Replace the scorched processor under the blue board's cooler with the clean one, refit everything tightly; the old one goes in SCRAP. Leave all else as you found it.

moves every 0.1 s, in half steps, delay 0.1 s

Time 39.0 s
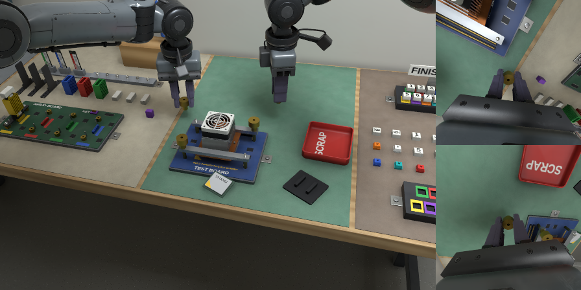C542 R529637441500600499479499402024e562543377 L472641444500600501402500521024e413556384

R509546543502604499500 L504520512500602500500
R505542524502592499500 L502516506500590500500
R502532509502554499500 L501516502498554501500
R502520503 L501516502498518501500
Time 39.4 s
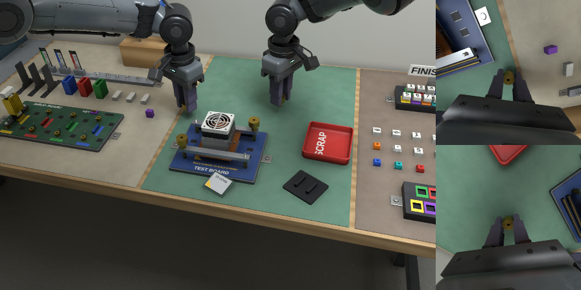C542 R530646447500600499425499434024e553544379 L472646446499600501434499575024e412554396

R501514502502502499500 L503512500
R498510501501500502515 L500510497500500500515
hold
hold
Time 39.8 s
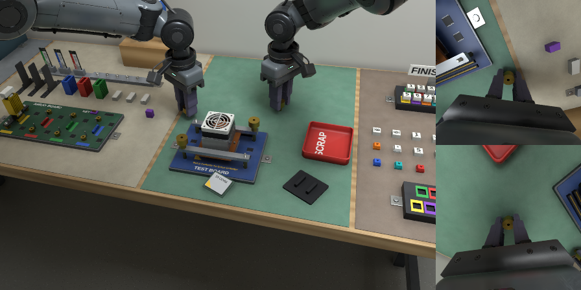C542 R530648447500600500424499435024e552544380 L473648446499600500435499576024e412553397

hold
hold
hold
hold
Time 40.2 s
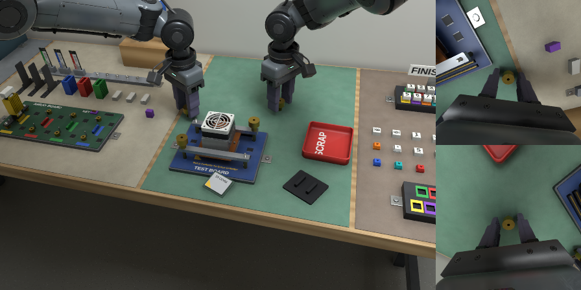C542 R530648447500600500425500434039e552544380 L473648446499600500435499576039e412553396

hold
R500494500 L500496500
R500488500 L500488500
R502480499 L500480500
R499474498500508500500 L500474500500506500500
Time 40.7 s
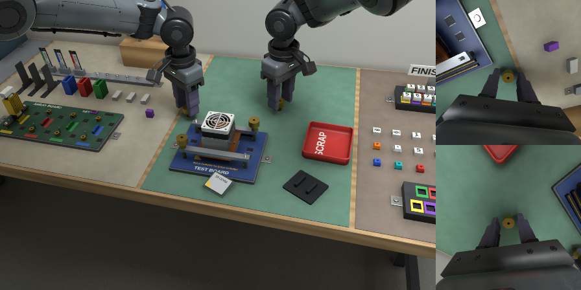C542 R530645447500600500425500434039e553544379 L473645446500600500435499576039e412554395

R496474495500546500500 L500472493500546500500
R493476490500588500500 L499474486500588500500
R486476478500606500500 L499474471500606500500
R479474468499610498500 L501474457500610500500
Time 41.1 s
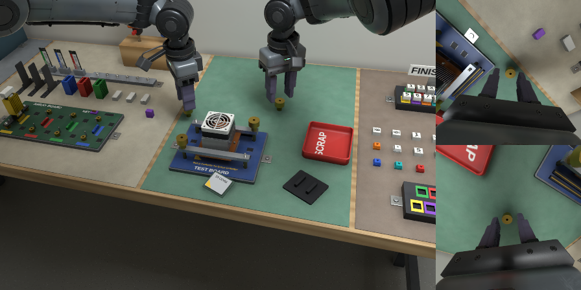C542 R529639445500600500401500484039e550550369 L473639442500600501484499599039e407552399

R476476458499610498500 L501478447498610501500
R474478455500610500500 L500480443498608501500
R474482455500608500500 L502480439498608501500
R471484454500608500500 L502482439498608501500
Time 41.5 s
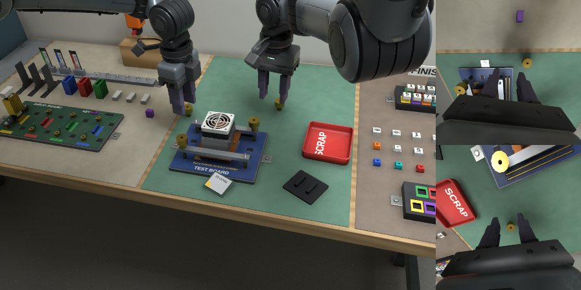C542 R523634435499600500422500563039e540556351 L473634430500600501563499577039e402549405

R471484454500608497500 L500486440500608500500
R471486451500608497500 L500488440500608500500
R470490453500608500500 L500490440498608501500
R474492455500608500500 L503492440498608501500
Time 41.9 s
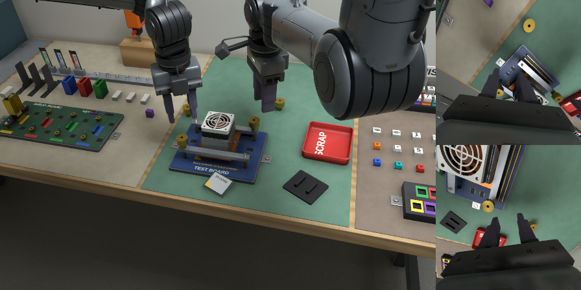C542 R517631425500600500494500600039e535558338 L473631416500600501600500505039e399545412

R476496461502610499500 L501496444498608501500
R481500467502610499500 L500498453500610500500
R486504478500608500500 L502504469500608500500
R490510487500602500500 L501510482498600501500
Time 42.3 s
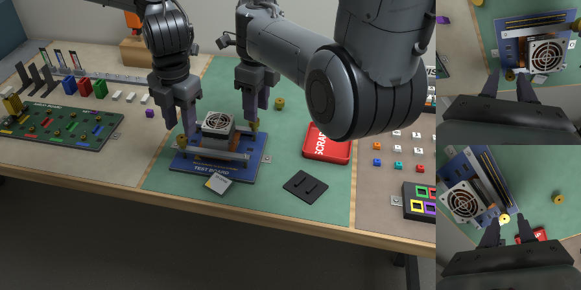C542 R512631417500600500570500571039e531557332 L473631406500600501571501430039e401541419

R495520494499564498500 L501518492498564501500
R500526497e490500503 L500526497
R502522499 L499524498
R503516500 L500514500
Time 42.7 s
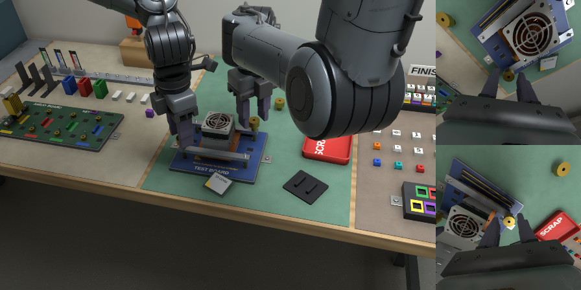C542 R512636416500600500588500548039e528557333 L473636405499600500548501412039e403540421

R500510503 L498508501
R498506501500500500462 L500506500500500500462
R500502500
hold
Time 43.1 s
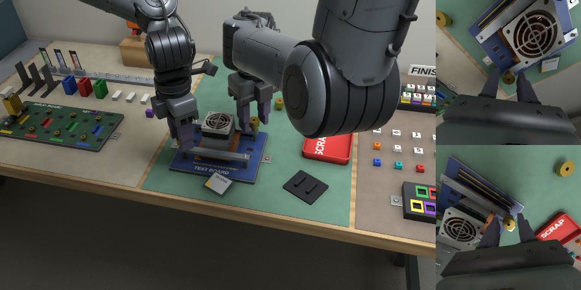C542 R512637416500600500588500548035e527557333 L473637405499600500548501412039e404540421

hold
hold
hold
hold
